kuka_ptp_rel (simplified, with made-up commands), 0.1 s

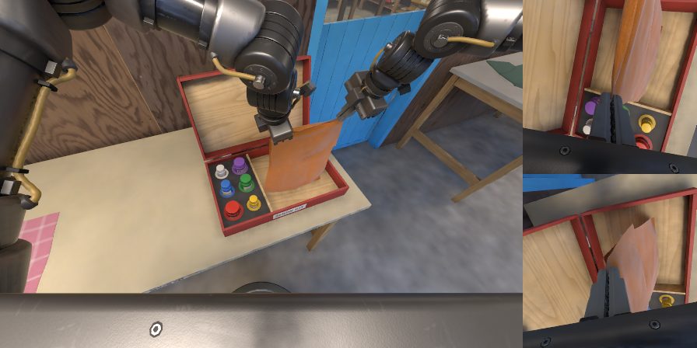R joints 113 40 -109 102 -62 5 42, 607 -242 310, 33 22 -92, -86 -32 -39, 2. L joints 121 -4 -112 103 -62 -3 125, 533 -42 311, 45 -11 -89, -86 -32 -39, 2. Torso joints 793. Base. Head 0 54. Camera 124 1 680, 59 0 -81, 0 -100 0

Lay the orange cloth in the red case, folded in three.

R: PTP_REL {A1 -1.35, A2 -2.26, A3 -0.28, A4 -4.13, A5 0.52, A6 0.71, A7 -1.71}
R: GRIP(0.0)
L: PTP_REL {A1 -1.64, A2 1.18, A3 -0.91, A4 -2.18, A5 1.34, A6 0.03, A7 -3.10}
L: GRIP(5.6)
